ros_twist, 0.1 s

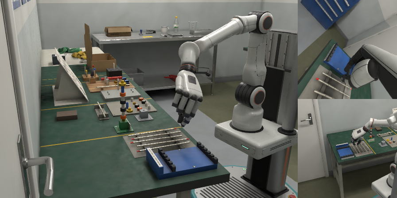R 565 88 123, 33 -9 -94, 34 94 3, 2, tips 21 49 177, 23 83 178, 9 62 105, -14 57 94, -30 56 85. Base. Camera 1277 953 600, -51 -80 -33, -84 54 0

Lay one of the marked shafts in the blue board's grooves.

twist: {linear: {x: 0.002, y: 0.007, z: -0.002}, angular: {x: 0.00, y: 0.00, z: 0.00}}
gripper: {position: 0.002}
thumb: {thumb_x: 0.000, thumb_y: 0.000, thumb_z: 0.000}
index: {index_x: 0.000, index_y: 0.000, index_z: 0.000}
middle: {middle_x: 0.000, middle_y: 0.000, middle_z: 0.000}
ring: {ring_x: 0.000, ring_y: 0.000, ring_z: 0.000}
little: {little_x: 0.000, little_y: 0.000, little_z: 0.000}
cmd_vel: {linear: {x: 0.035, y: -0.276}, angular: {z: 0.07}}
